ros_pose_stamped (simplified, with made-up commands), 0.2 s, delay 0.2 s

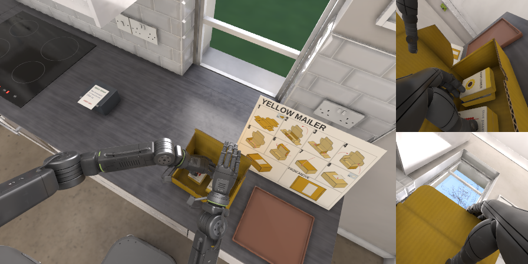R 558 -185 220, 94 16 -29, 29 6 96, 81, tips 13 -11 103, 18 99 100, 4 93 104, -10 95 100, -23 92 83. L 526 -140 59, 9 -24 -97, -33 91 -26, 48, tips 11 -10 104, 18 -70 105, 3 -71 105, -11 -71 102, -23 -73 91. Base. Camera 263 -199 844, 47 17 -87, 43 -90 5
right_pose: {position: {x: 0.5583, y: -0.1853, z: 0.2203}, orientation: {x: 0.515, y: 0.618, z: 0.451, w: 0.388}}
right_gripper: {position: 0.0806}
right_thumb: {thumb_x: 0.0125, thumb_y: -0.0107, thumb_z: 0.1031}
right_index: {index_x: 0.0182, index_y: 0.0991, index_z: 0.0996}
right_middle: {middle_x: 0.0037, middle_y: 0.0927, middle_z: 0.1043}
right_ring: {ring_x: -0.0103, ring_y: 0.0950, ring_z: 0.1003}
right_little: {little_x: -0.0231, little_y: 0.0923, little_z: 0.0827}
left_pose: {position: {x: 0.5263, y: -0.1398, z: 0.0585}, orientation: {x: -0.172, y: 0.977, z: -0.127, w: 0.024}}
left_gripper: {position: 0.0478}
left_thumb: {thumb_x: 0.0111, thumb_y: -0.0101, thumb_z: 0.1043}
left_index: {index_x: 0.0180, index_y: -0.0704, index_z: 0.1050}
left_middle: {middle_x: 0.0031, middle_y: -0.0706, middle_z: 0.1051}
left_ring: {ring_x: -0.0107, ring_y: -0.0711, ring_z: 0.1024}
left_little: {little_x: -0.0228, little_y: -0.0731, little_z: 0.0913}
base: {forward: 0.0000, left: 0.0000, turn_left: 0.000}

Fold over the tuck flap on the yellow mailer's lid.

right_pose: {position: {x: 0.5486, y: -0.1885, z: 0.1693}, orientation: {x: 0.562, y: 0.670, z: 0.370, w: 0.314}}
right_thumb: {thumb_x: 0.0126, thumb_y: -0.0102, thumb_z: 0.1036}
right_index: {index_x: 0.0169, index_y: 0.0754, index_z: 0.1074}
right_middle: {middle_x: 0.0030, middle_y: 0.0893, middle_z: 0.1052}
right_ring: {ring_x: -0.0103, ring_y: 0.0881, ring_z: 0.1031}
right_little: {little_x: -0.0251, little_y: 0.0837, little_z: 0.0882}
left_pose: {position: {x: 0.5293, y: -0.1403, z: 0.0509}, orientation: {x: -0.172, y: 0.976, z: -0.129, w: 0.023}}
left_gripper: {position: 0.0572}
left_thumb: {thumb_x: 0.0126, thumb_y: -0.0003, thumb_z: 0.1042}
left_index: {index_x: 0.0180, index_y: -0.0703, index_z: 0.1050}
left_middle: {middle_x: 0.0031, middle_y: -0.0707, middle_z: 0.1049}
left_ring: {ring_x: -0.0107, ring_y: -0.0709, ring_z: 0.1024}
left_little: {little_x: -0.0229, little_y: -0.0731, little_z: 0.0913}
